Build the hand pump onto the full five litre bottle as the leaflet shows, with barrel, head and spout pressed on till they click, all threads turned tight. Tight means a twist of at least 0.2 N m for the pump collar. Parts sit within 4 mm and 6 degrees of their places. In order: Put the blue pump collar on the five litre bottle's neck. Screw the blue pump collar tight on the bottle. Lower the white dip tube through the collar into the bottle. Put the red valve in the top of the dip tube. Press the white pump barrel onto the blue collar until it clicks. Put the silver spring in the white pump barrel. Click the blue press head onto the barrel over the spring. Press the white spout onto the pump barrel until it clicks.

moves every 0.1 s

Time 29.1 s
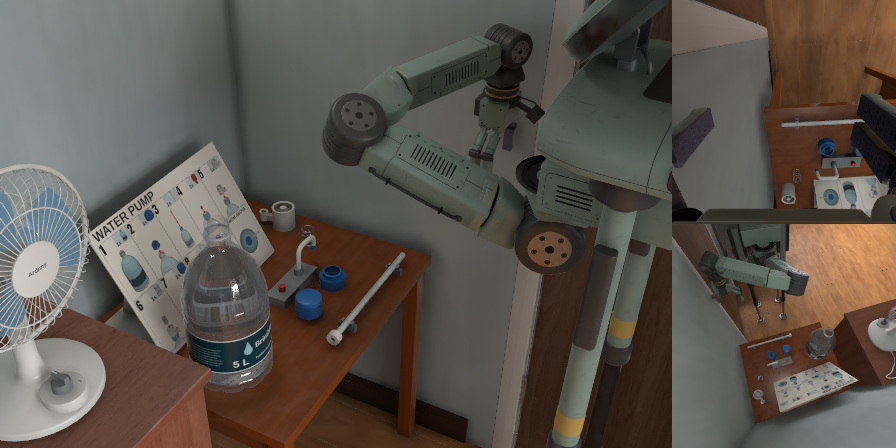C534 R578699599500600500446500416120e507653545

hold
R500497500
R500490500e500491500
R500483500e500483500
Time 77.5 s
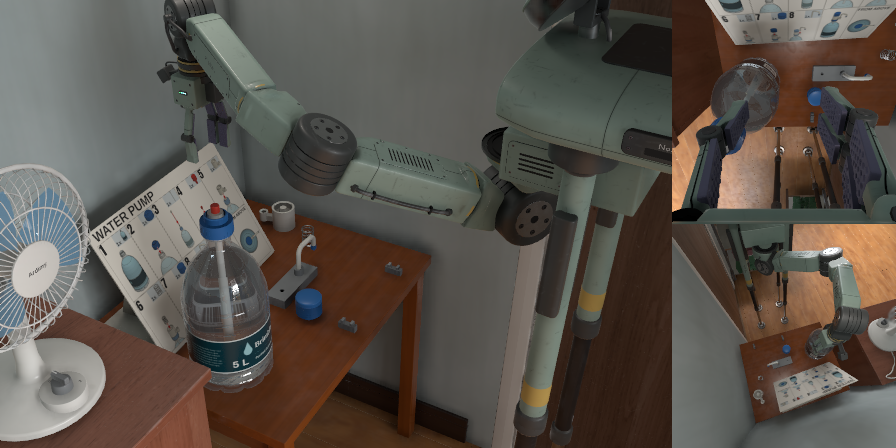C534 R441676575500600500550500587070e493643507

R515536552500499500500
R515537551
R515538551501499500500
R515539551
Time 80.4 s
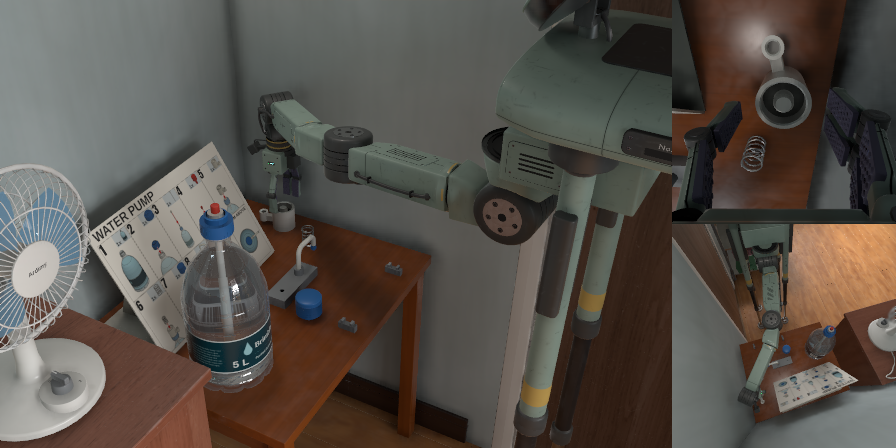C534 R465763665500600500544500590078e505687585

R499533500500499500467
R499531500
R500522501
R500511500
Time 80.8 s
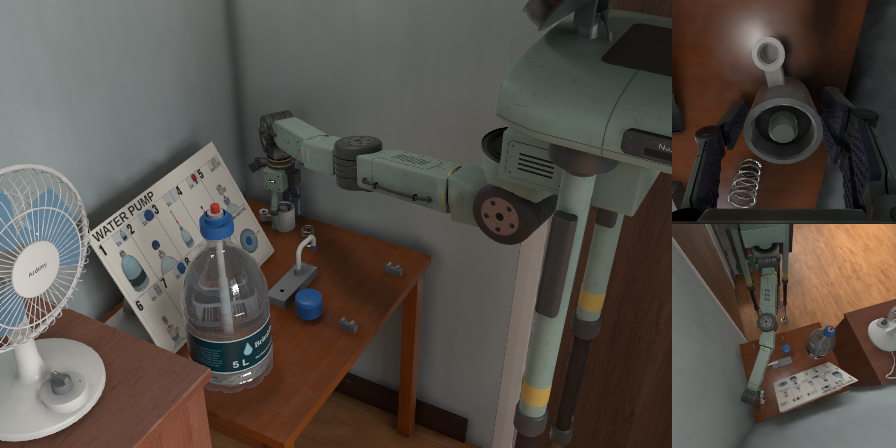C534 R465775665500600500543500590063e511694590

hold
hold
hold
R500500500
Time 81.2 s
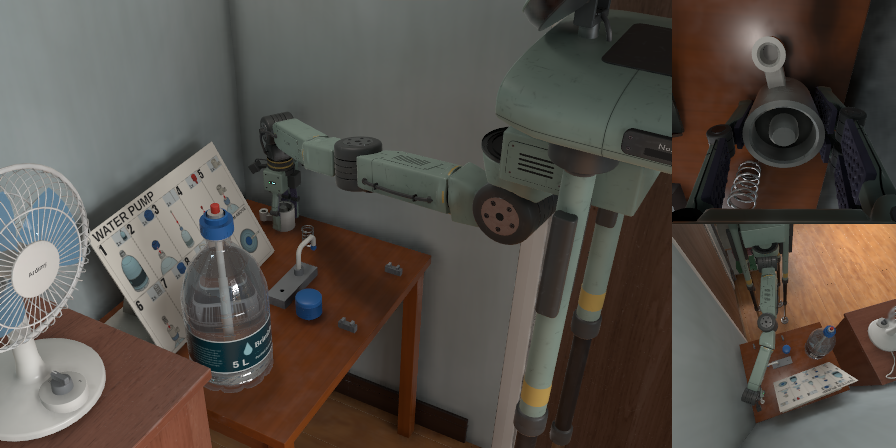C534 R465775665500600500543500590054e511694590

hold
hold
R500492500
R500482499500501500500
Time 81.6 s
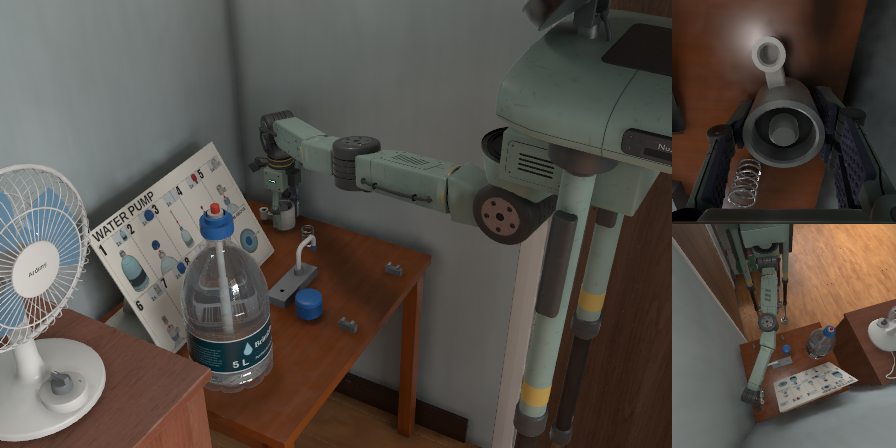C534 R465772665500600500543500590054e510694589

R498468494500503500500
R498456487500506500500
R496447476500510499500
R495444468500514499500
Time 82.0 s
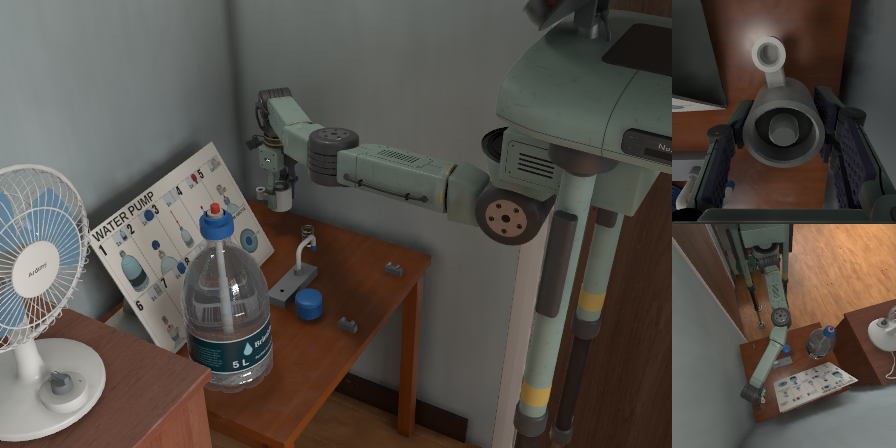C534 R464753658499600500553500585054e499683577

R493446461500517499500
R493449457499519499500
R493452455499520499500
R493453453499521499500
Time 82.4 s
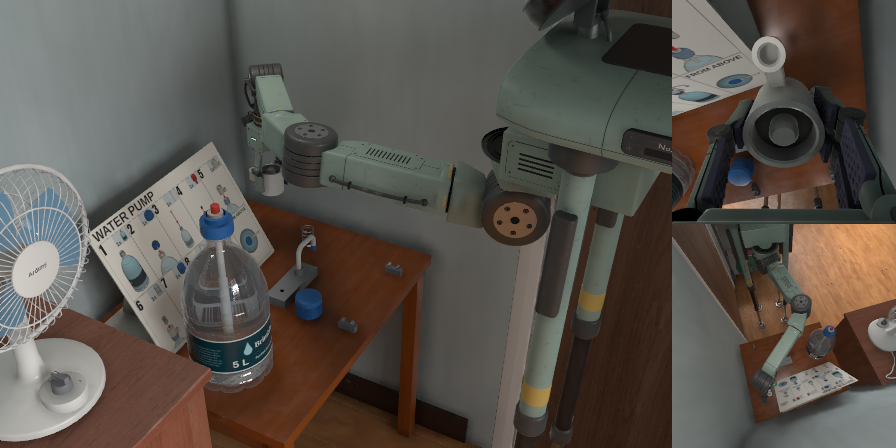C534 R461732640499600501575501566054e488670555

R492456452499521499500e490481453
R491456450499522499500
R491457449499523499500
R492458449499523499500
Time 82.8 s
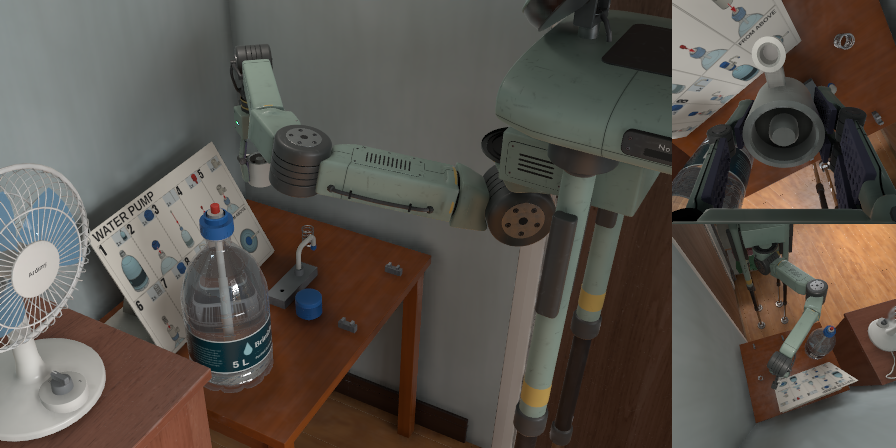C534 R458713618499600500592501539054e486661534

R492460450499523499500
R491459448500523499500
R491460448500523499500
R491461447499523499500
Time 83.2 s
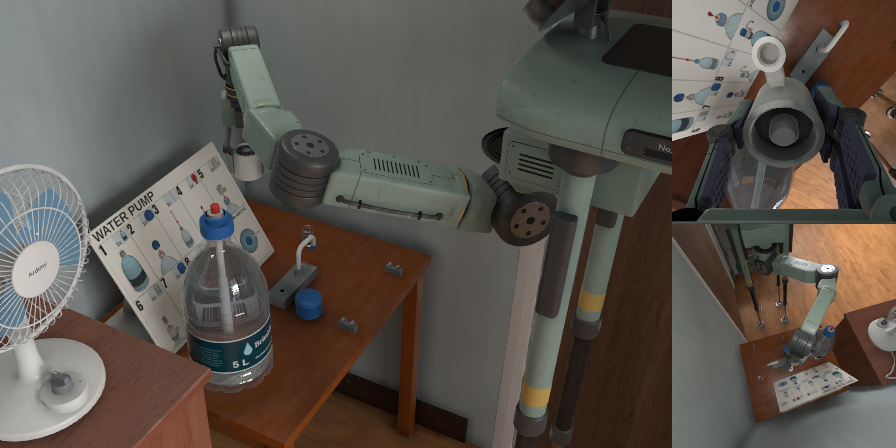C534 R455696596499600501600501505054e488654515

R491462447499524499500
R491462447499524500500
R491464446499523500500e516482465
R491467445500523499500e518480467
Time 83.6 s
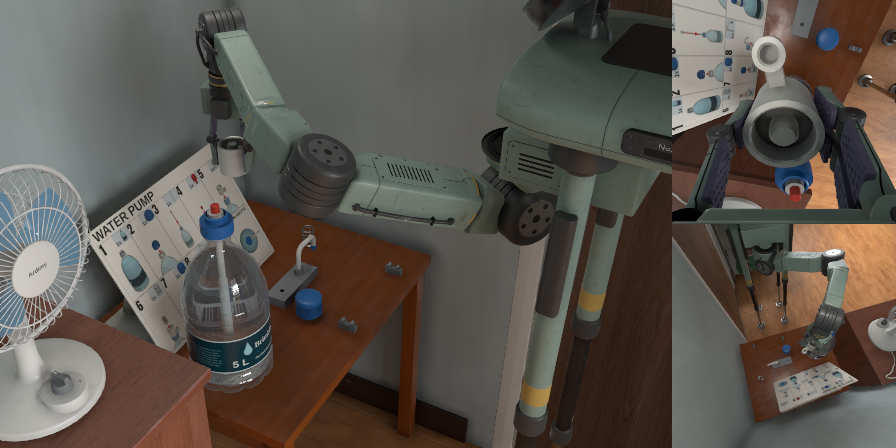C534 R451680572499600500596501471054e494648499

R490471443500524499500
R490477441500524500500
R491491445499521500500e519494468
R492503451499517500500e518496471
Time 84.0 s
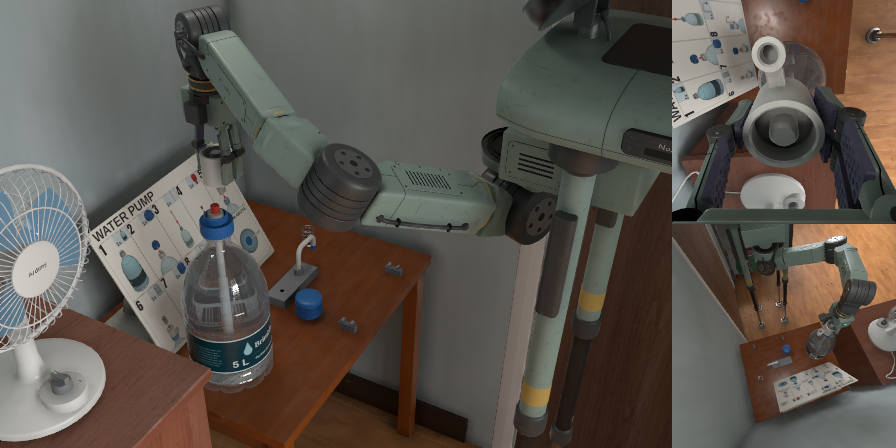C534 R448673548500600500581500441054e502644485

R494510467499512500500e511503480
R496513484500506500500
R499509495
R500503499
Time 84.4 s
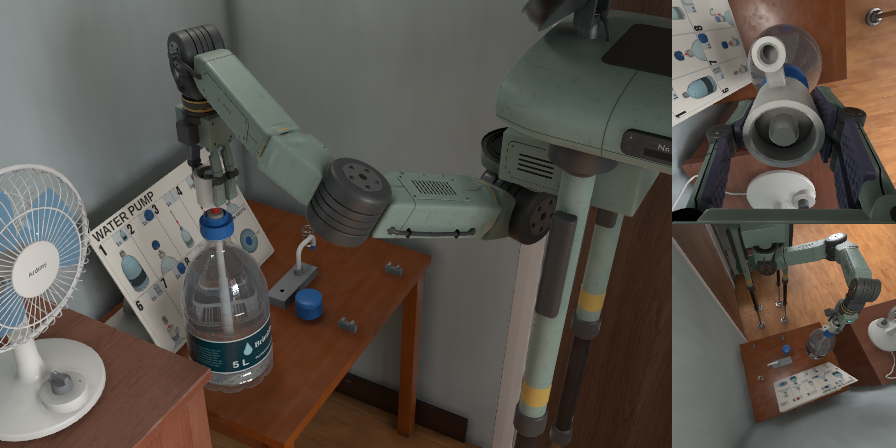C534 R447677541500600500576500435054e505646479

hold
hold
hold
R501505500
R501511500
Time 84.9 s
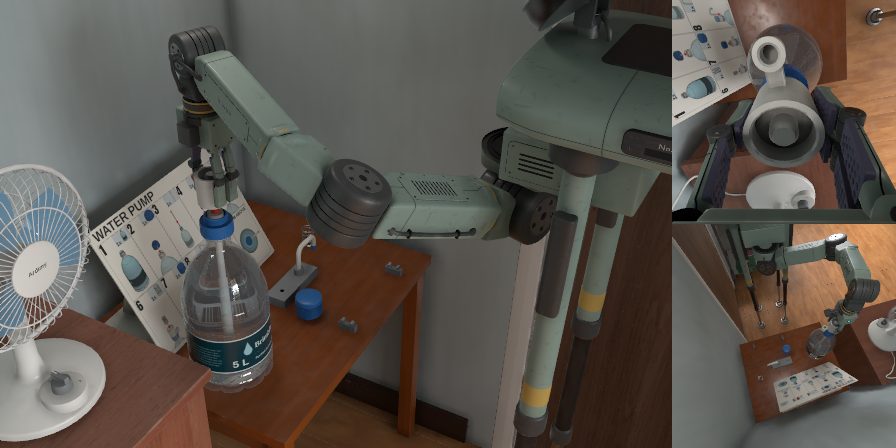C534 R447679541500600500576500435054e505646478

R500515500
R500516500
R500516500
R500515500
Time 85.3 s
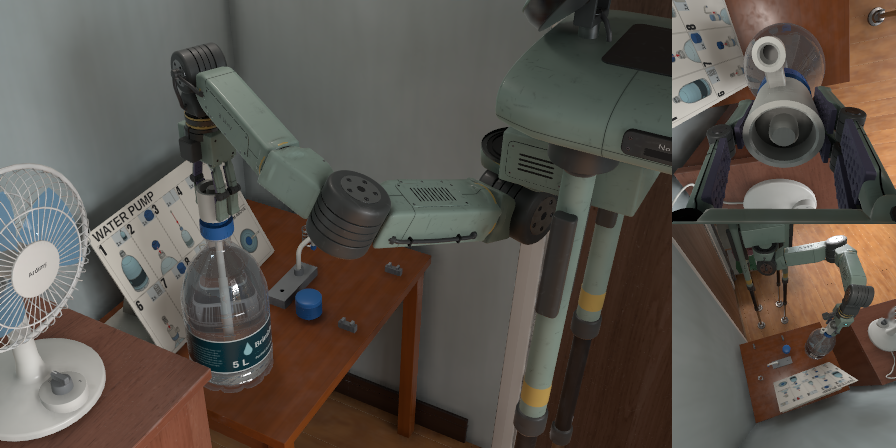C534 R447685541500600500576500435054e505650477

R500513500
R500514500
R500518500
R499519500
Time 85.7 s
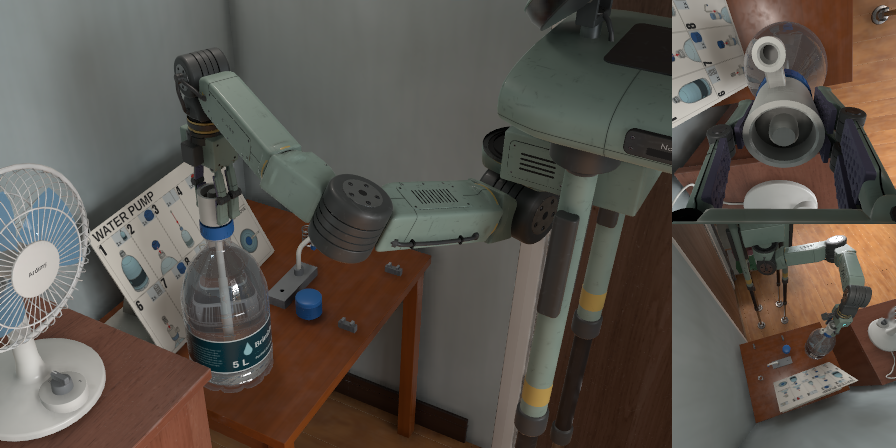C534 R447687541498600500576502435054e505651476

R499519501
hold
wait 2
R500511500
R500507500
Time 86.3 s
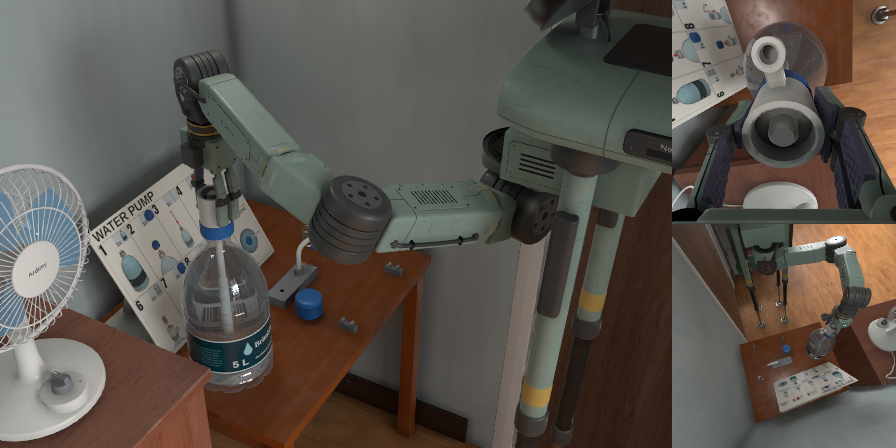C534 R447688541499600500576501435054e505651476

R500502500
R500498501
hold
hold
hold
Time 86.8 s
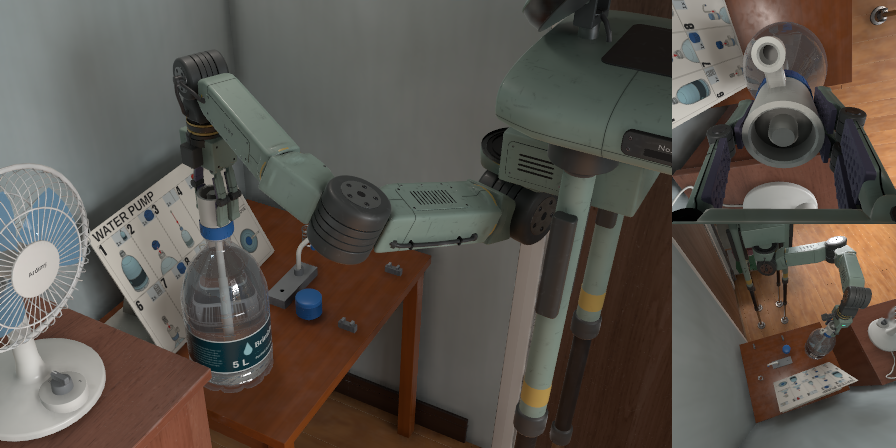C534 R447687541499600500576501435054e505651476

R500499500500500499516
R500501500
hold
hold
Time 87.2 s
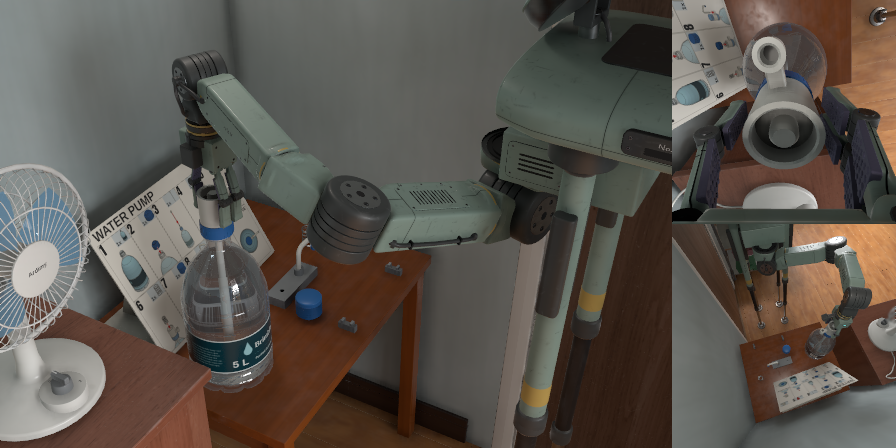C534 R447688541500600500576501435070e505651476

hold
hold
R500493500
R500484500
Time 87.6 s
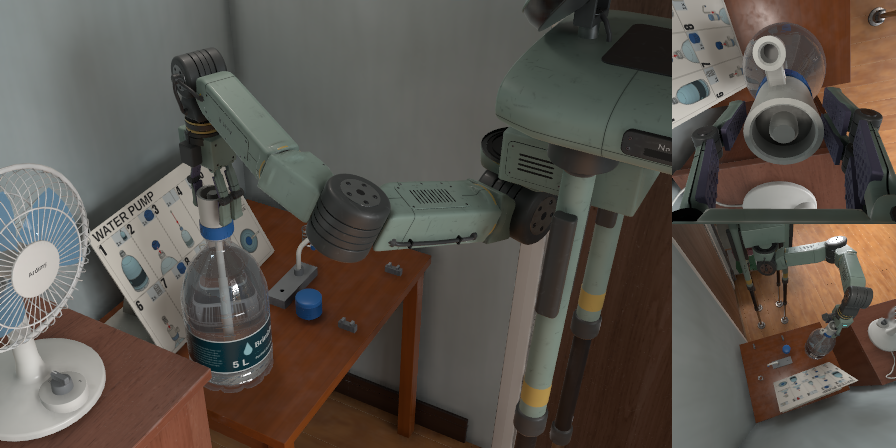C534 R447686541500600500576500435070e505651476

R500472501
R501465504500499500484
R506468517500496500500
R511477531500492500500
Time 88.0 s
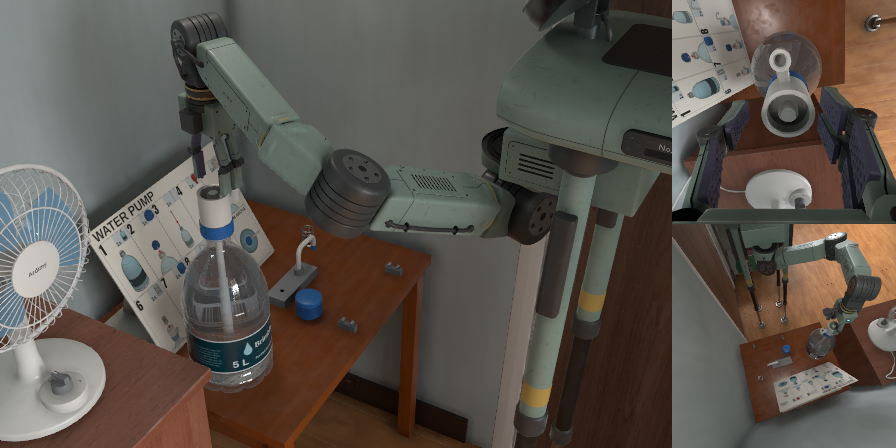C534 R449672546500600500579500438061e505644481

R515488546500488500500
R519497556500484500500
R520509559500482500500
R520520558500482500500
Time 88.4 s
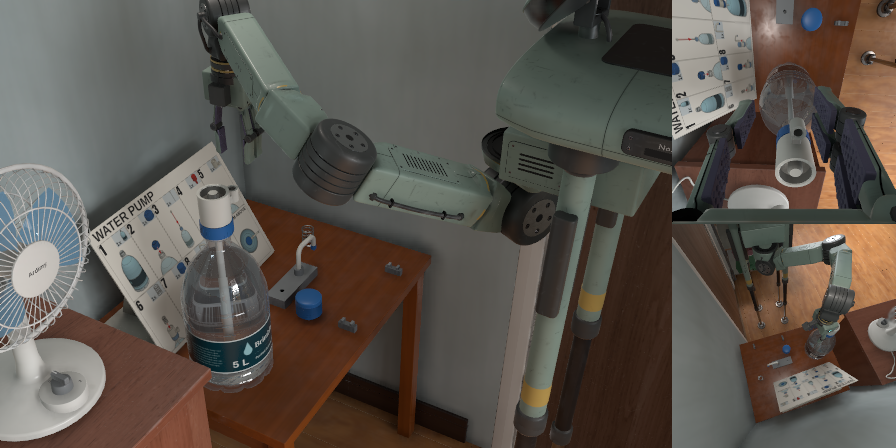C534 R456673570500600500591500459054e500639493

R519530555500482500500
R517536550501482500500
R517541549501482500500
R516543546501482500500
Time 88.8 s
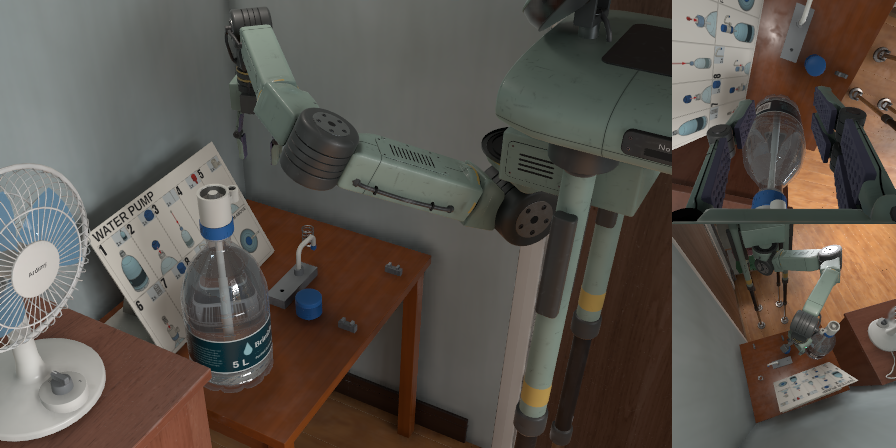C534 R463689592500600499599500484054e495641506

R515545546501482500500
R515547544501483500500
R515549543501483500500
R514550542501483500500
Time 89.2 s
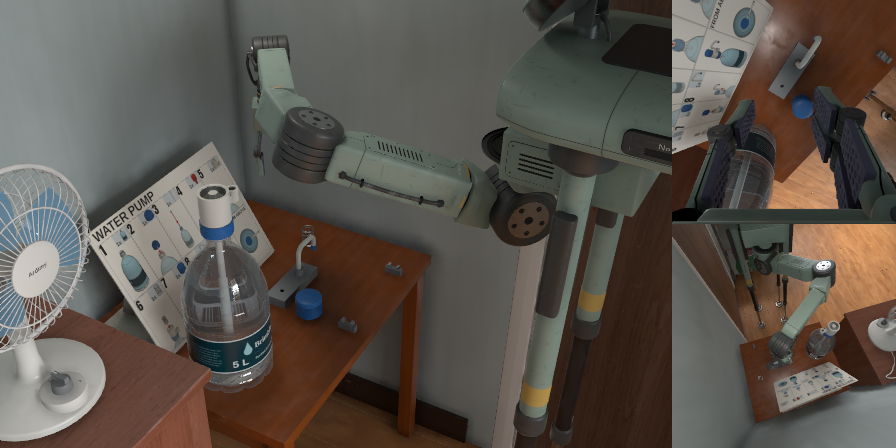C534 R470709611500600500599500511054e490647521

R513550541501483500500
R513549539501483500500
R513551540500483500500
R513551539500484501500
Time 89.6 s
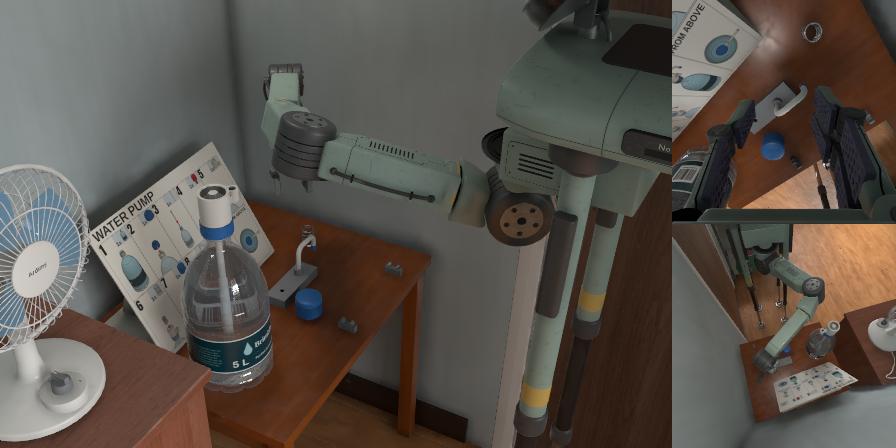C534 R475731629501600499594500535054e487656538

R512551537501485501500
R512552535501486501500
R510550530501487500500
R508547525501489500500
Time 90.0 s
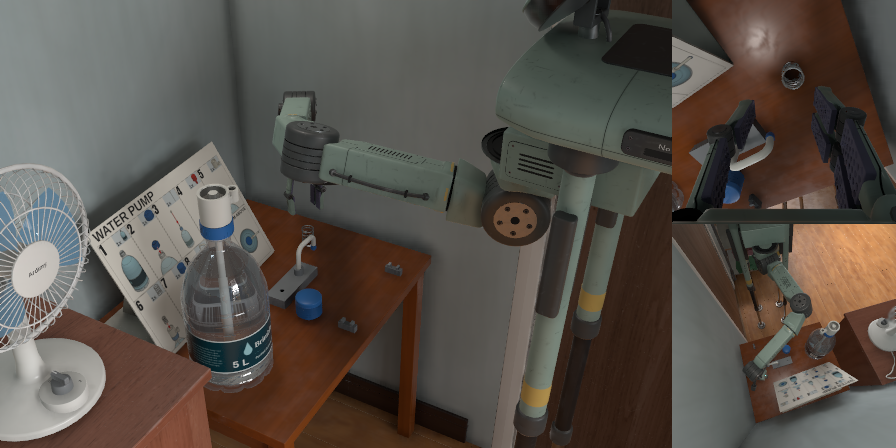C534 R480752643501600499584500554054e488668555

R503534515501494501500
R501522507501497501500
R500510502
hold
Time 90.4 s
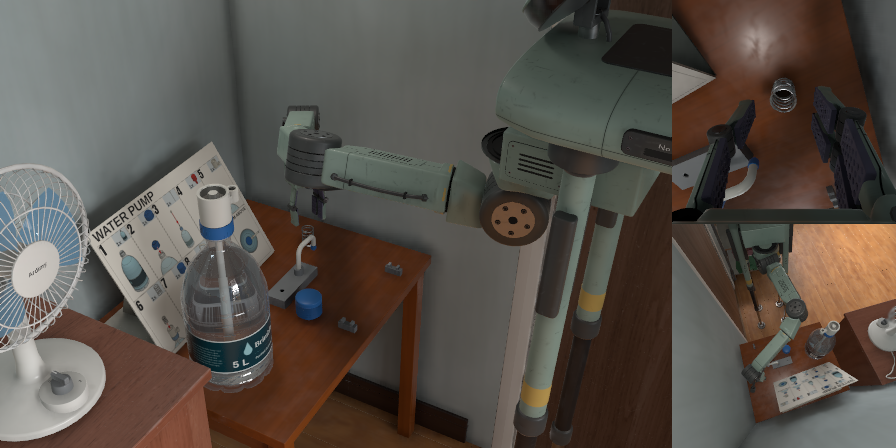C534 R481760646500600500582500557054e490674560

hold
hold
hold
R499505499
R500512499
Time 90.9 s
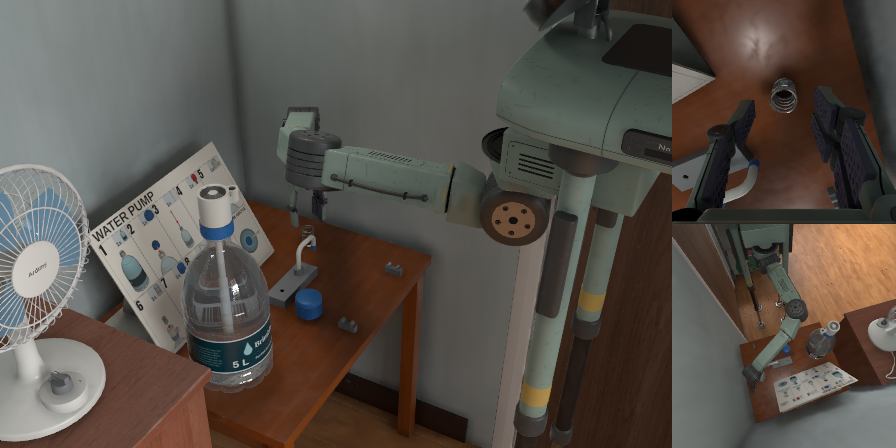C534 R481762646500600500582500557054e490675559

R500521499
R500525500500501500471
R500521500
R501515500500500500500
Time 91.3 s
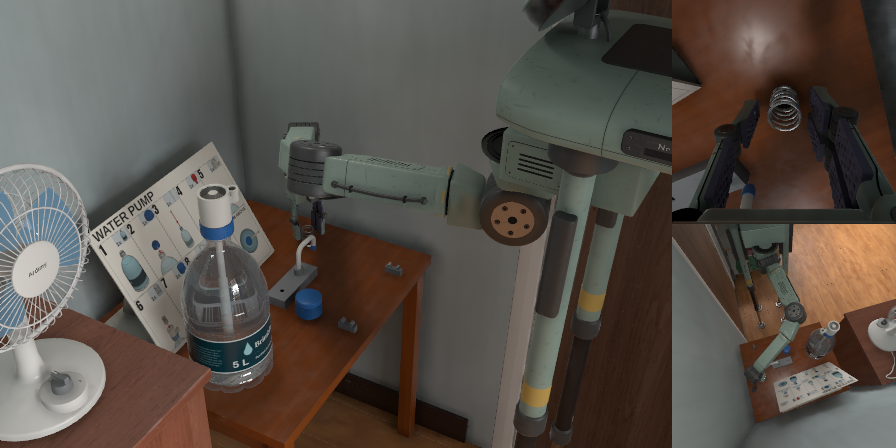C534 R481771646500600500582500557042e490680561

R500507500
hold
hold
hold
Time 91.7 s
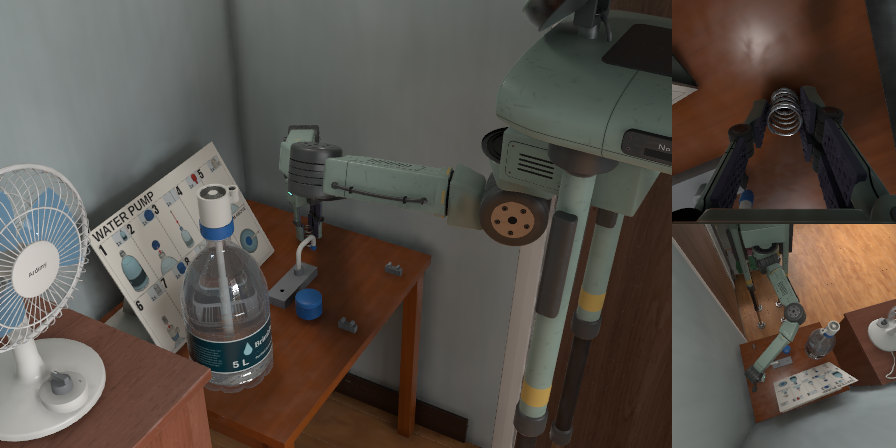C534 R481772646500600500582500557028e490681561

R500500500500500500494
hold
hold
hold
hold
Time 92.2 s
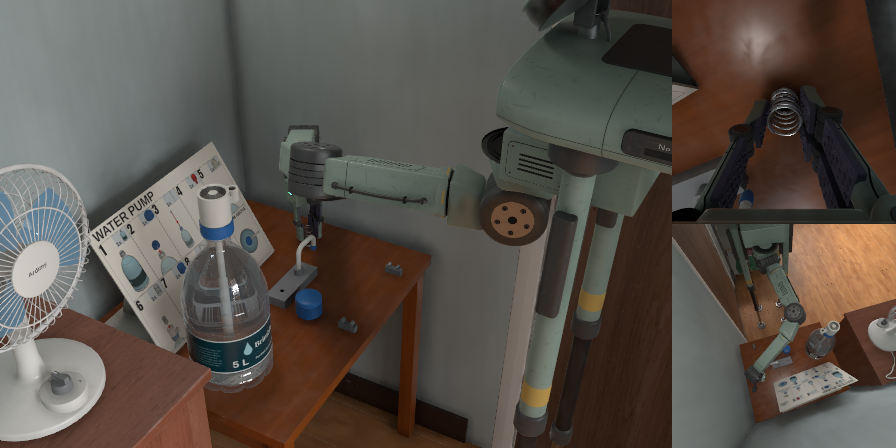C534 R481772646500600500582500557028e490681561

R500492499
R499482497
R495468488500502500500
R492457477500504500500
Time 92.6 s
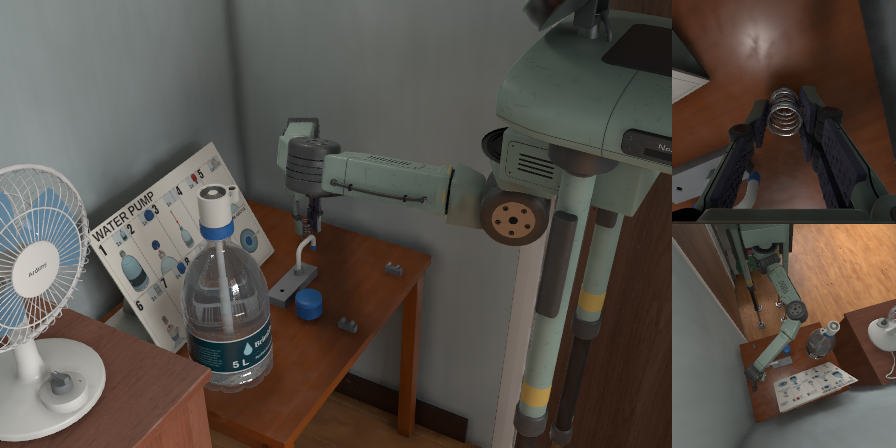C534 R480765644500600500583500556028e489676558

R488449468500505500500
R487447462499506499500
R486447460499507499500
R486448460499507499500
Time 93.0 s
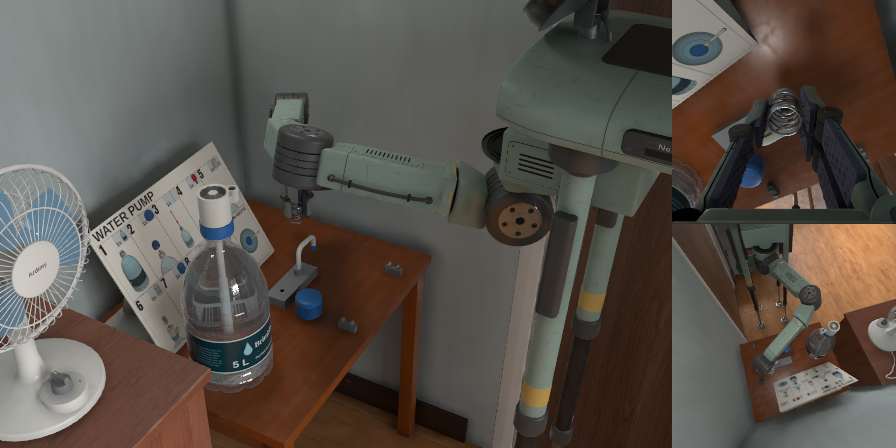C534 R475742628499600501588500548028e486662540

R486448459499507499500
R486449459499507499500
R485450459499507500500
R485449458500507500500e507483460
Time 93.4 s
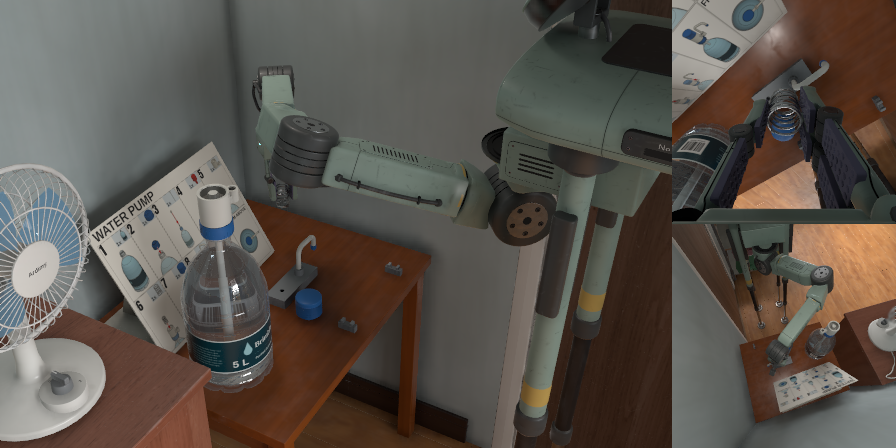C534 R469720610499600500592500539028e488650522

R485449457500507499500e507491461
R485450457499507499500e509490466
R484450457499507500500
R484450456499507500500
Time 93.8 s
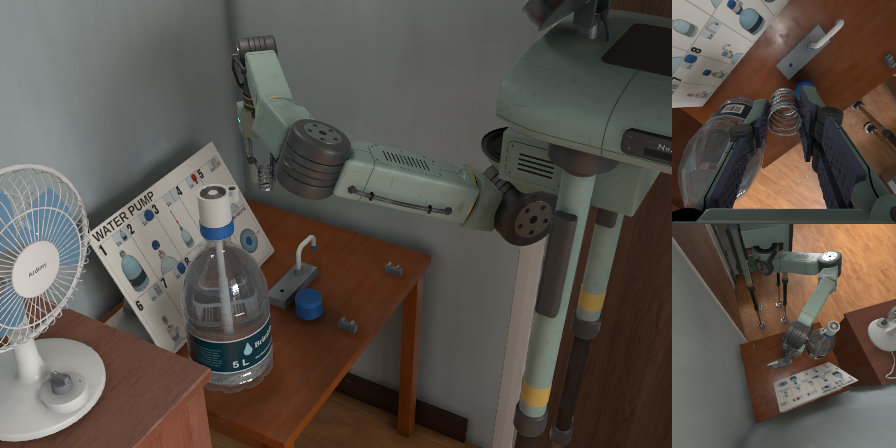C534 R463698591500600501596500529028e493645506

R485452456499507500500
R484451454500507499500
R483452453500508499500
R483454452499508500500
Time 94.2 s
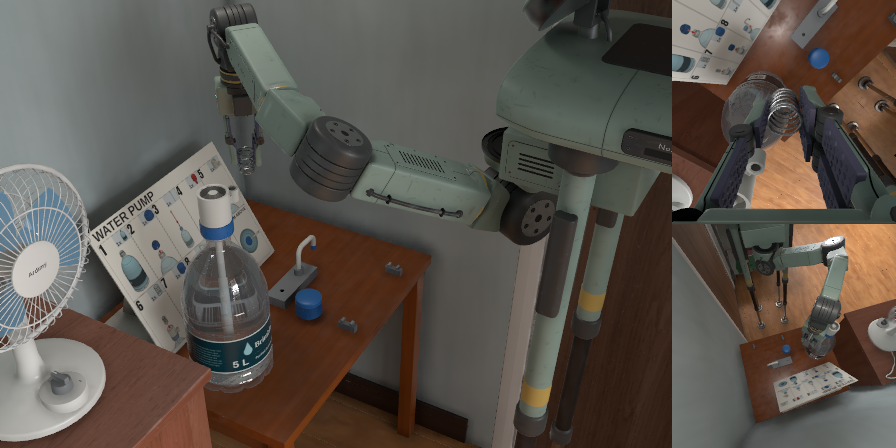C534 R457677572500600501598500518028e500638495

R483460452499507500500
R482467450499507500500
R482484451500506500500
R484500455500505500500e511501479
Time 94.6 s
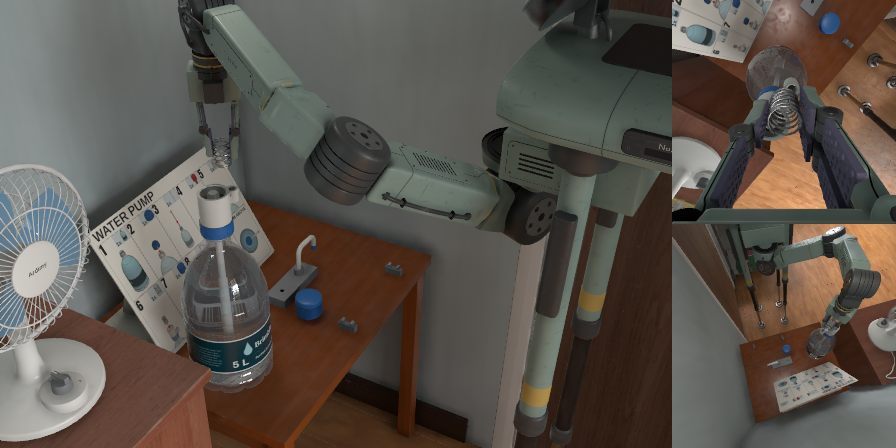C534 R450664551500600501600500508028e505636487

R489511468499504500500e509502483
R494513484
R497509495
hold
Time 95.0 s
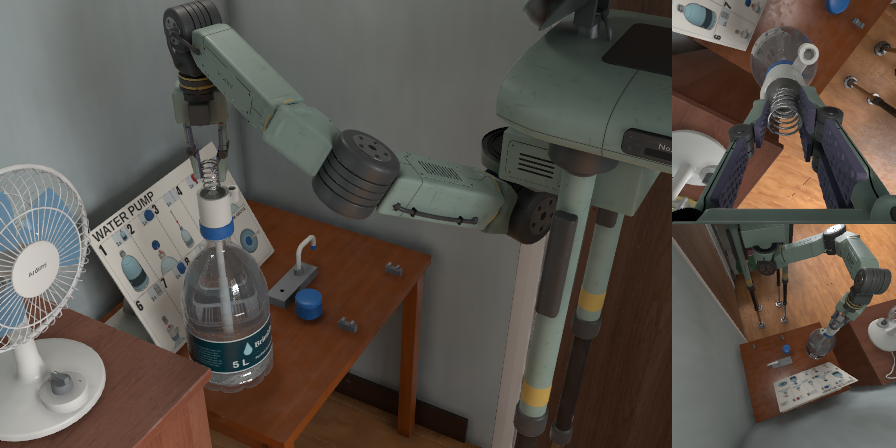C534 R447668541500600500600500504028e508637482

hold
R501500500
hold
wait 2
R500504500
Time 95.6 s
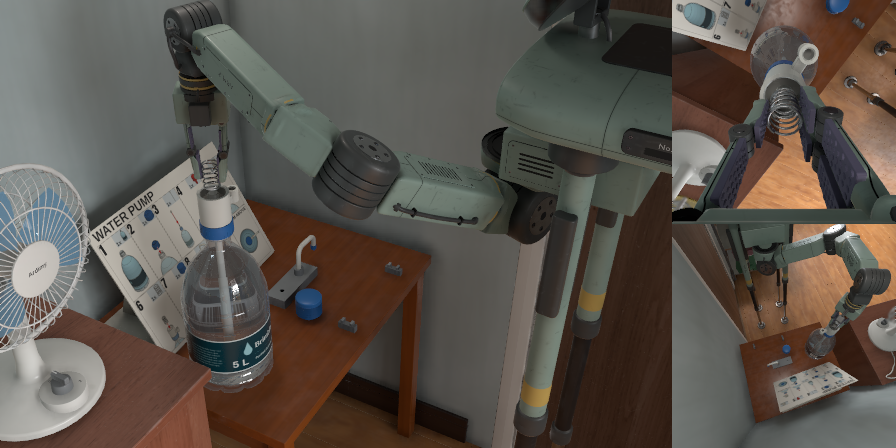C534 R447668541500600500600500504028e508637482

R500509500
R499512500
R499512500
R500511499
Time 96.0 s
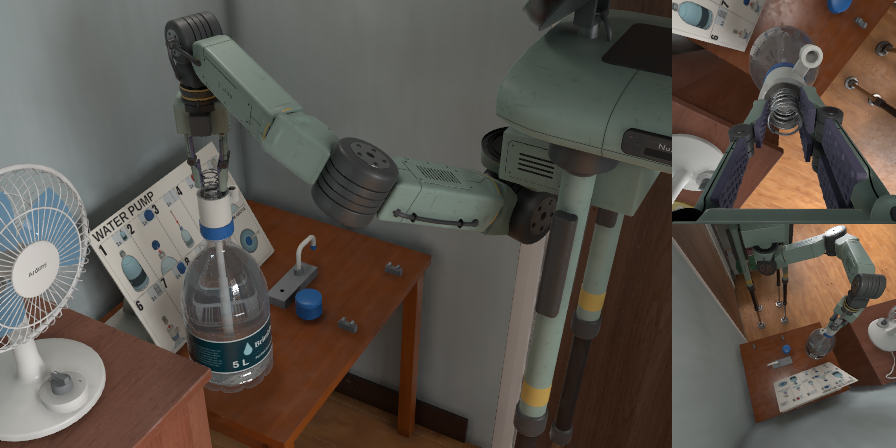C534 R447673542500600500600500504028e507639481

R500509499
R500505500
hold
hold
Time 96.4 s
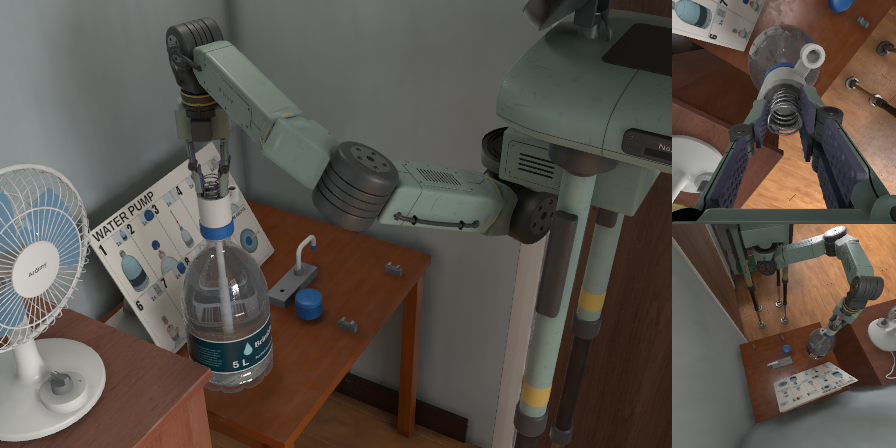C534 R447675541500600500600500505028e507640480

R500499501501500500515
hold
R500499500500500500500
hold
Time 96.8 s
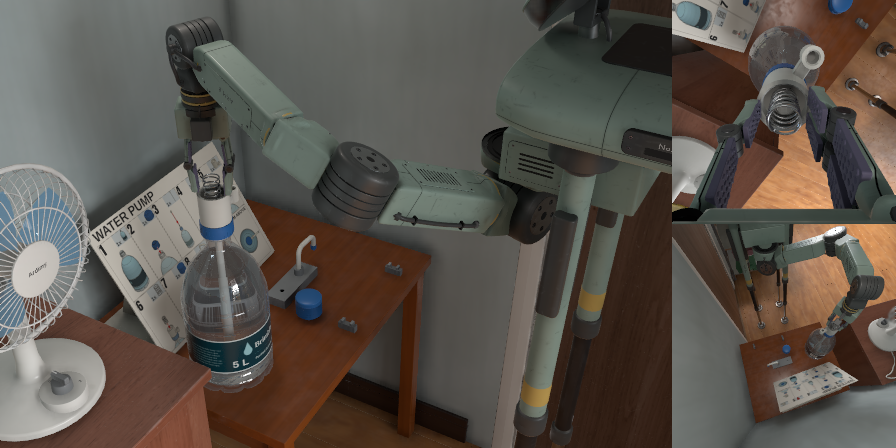C534 R447674541500600500600500505043e507640480

R500499500
hold
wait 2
R500492500
R501484501
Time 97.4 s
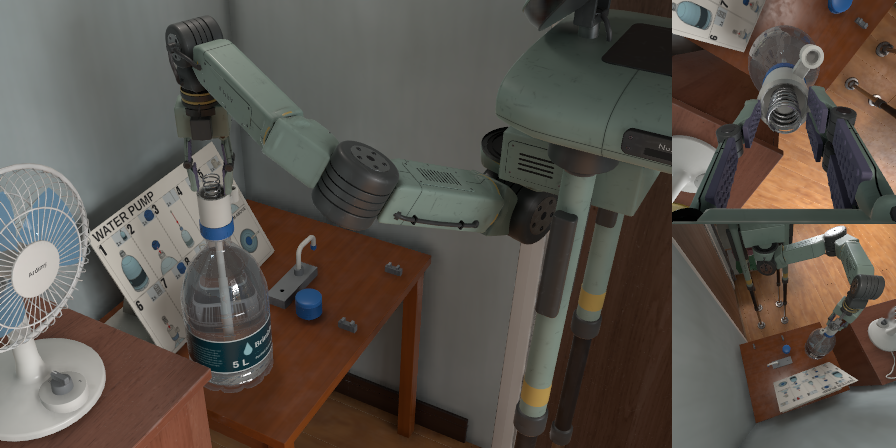C534 R447673541500600500600500505043e507640480

R507480507500498500500
R515482515500496500537
R527491527500493500500
R538503538499490500500
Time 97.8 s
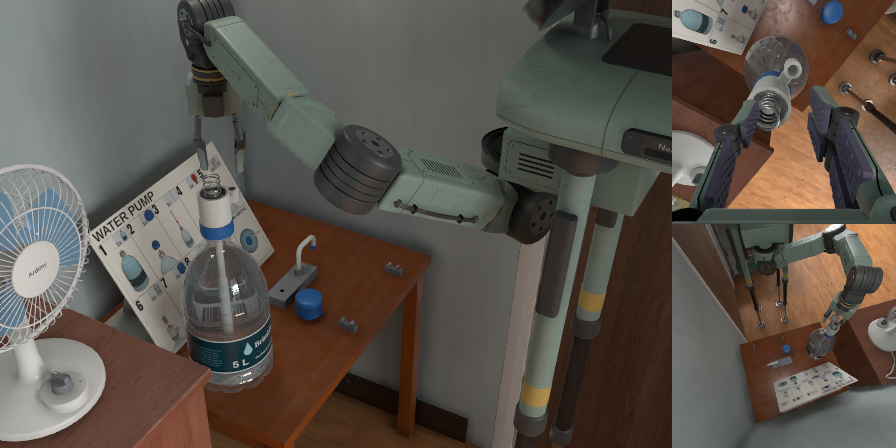C534 R453666548500600501599500511050e508635483

R542516543499489500500e498497507
R543526544500488499500e490509508
R537538537501486499500e488513506
R531549532501486500500e488515504
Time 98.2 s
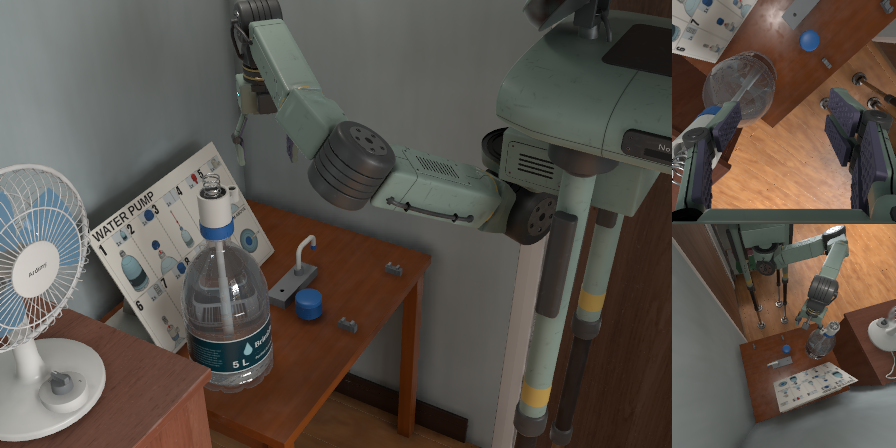C534 R471677566500600499596500529080e506636486

R524558525501486500500e483529503
R518562518501487499500e483533503
R513567514501487499500e486529502
R510565510501488500500
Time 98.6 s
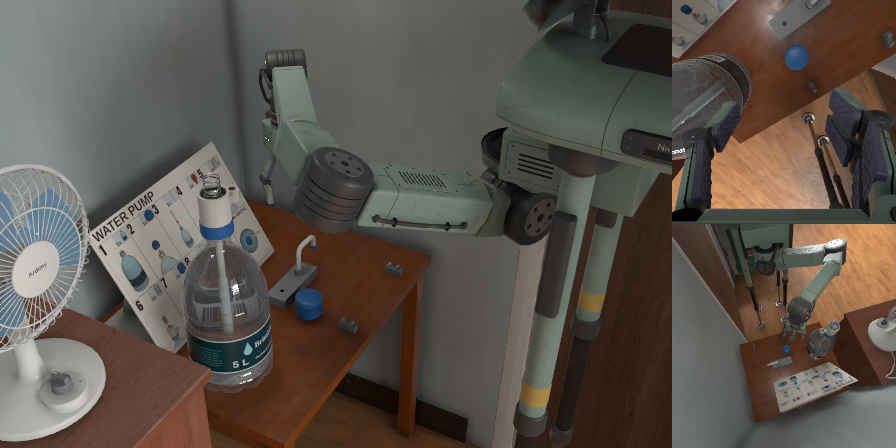C534 R479703575500600500588500548080e499648487

R509567508501488500500
R507567506500488500500
R506567506500489500500
R506566506501490500500
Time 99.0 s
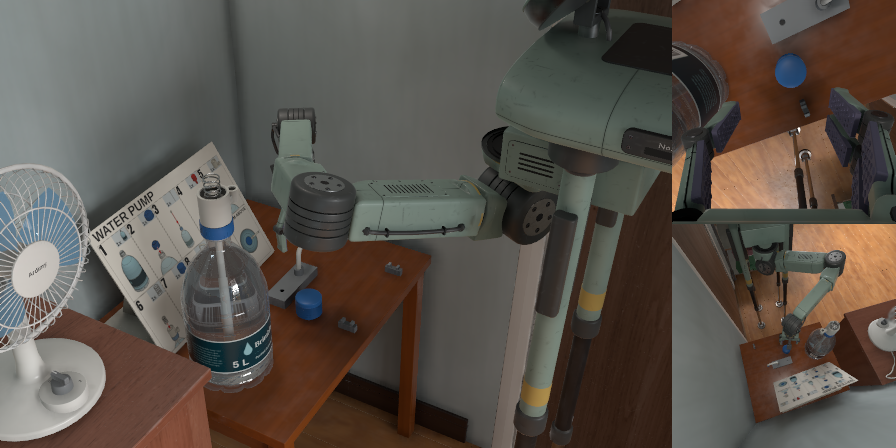C534 R482733578500600499578500563080e494658490

R505561505501492500500
R503556503500493500500
R501540502e495524506
R501524501501499501500
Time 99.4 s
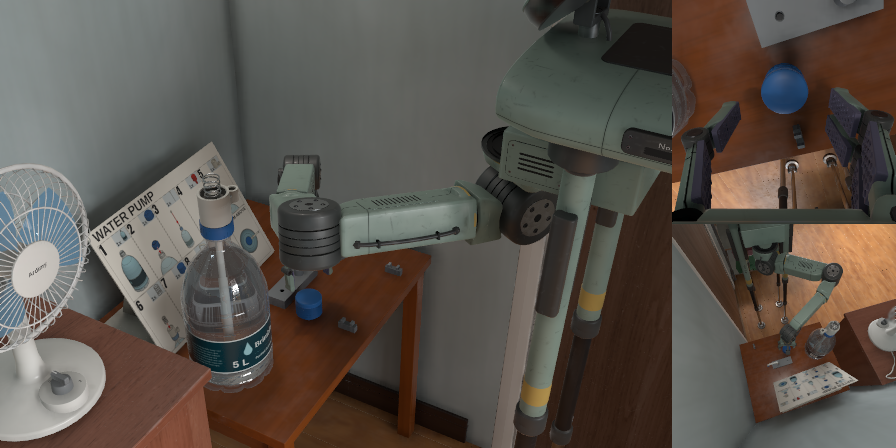C534 R484756580501600499571500570080e491670494

R501511500
hold
R499500500500500500500
hold
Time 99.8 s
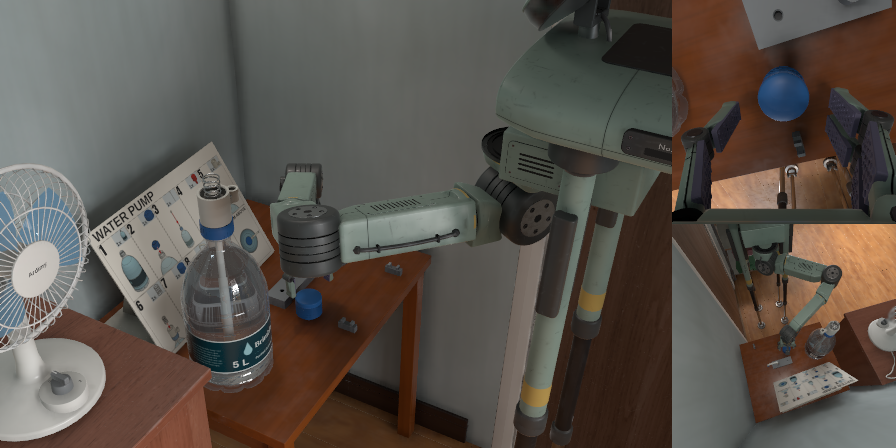C534 R484759580500600500571500570080e491672494

R500499500
hold
hold
hold
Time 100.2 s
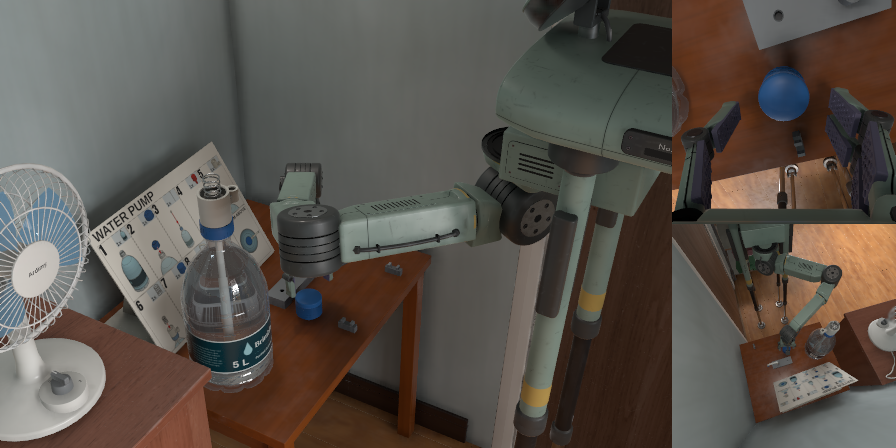C534 R484759580500600500571500570080e491672494

R500507500
R500516500
R500525500
R500531500500499500466
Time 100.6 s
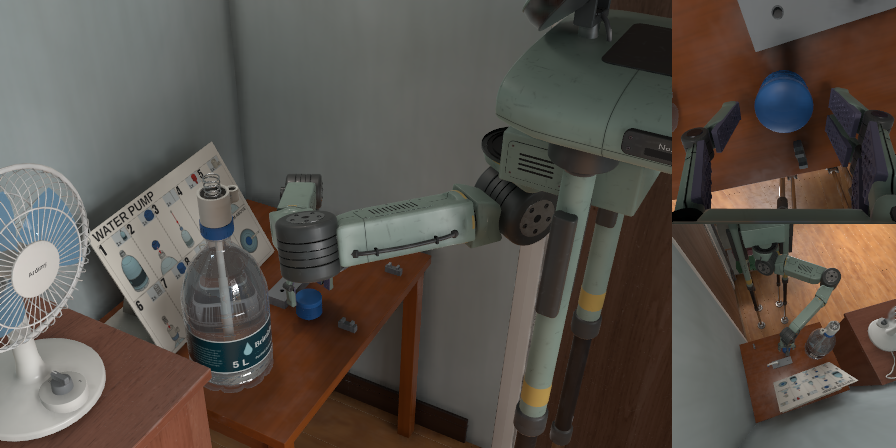C534 R484767580500600500571500570080e490676494

R500527500
R500518500
R500509500
hold
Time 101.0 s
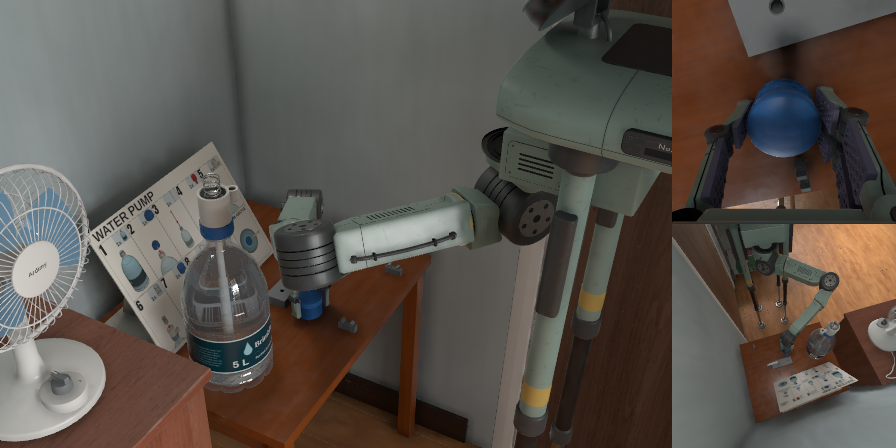C534 R484774580500600500571500571055e490680496

hold
hold
hold
R500492500
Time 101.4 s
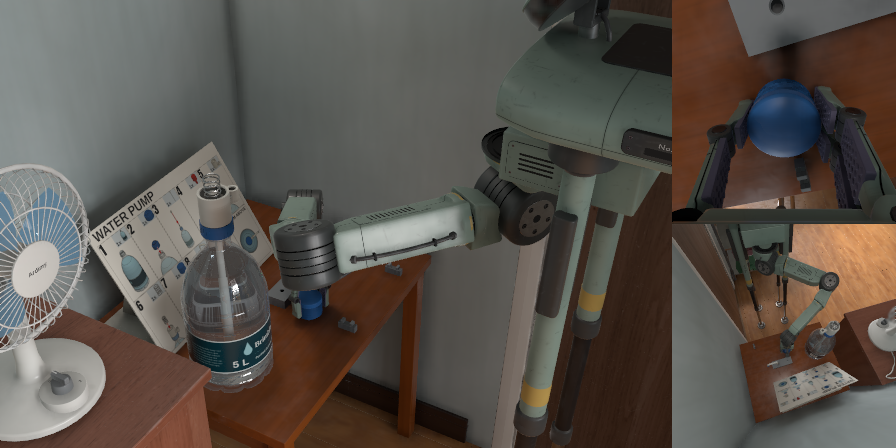C534 R484774580500600500571500571054e490680496

R500482500500500500490
R500466499
R499453499499501500500
R498442499
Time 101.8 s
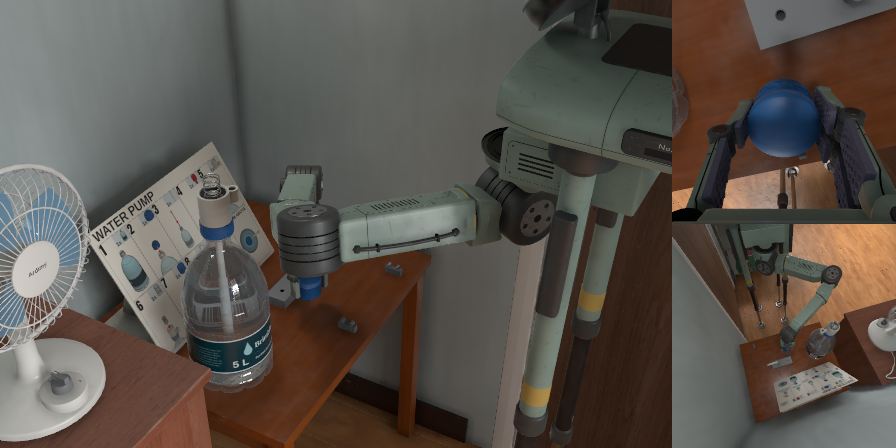C534 R484757580499600500571501570053e491672494

R498437499500501499500
R497433497500502499500e509469490
R496435496500503500500
R495436495500503500500
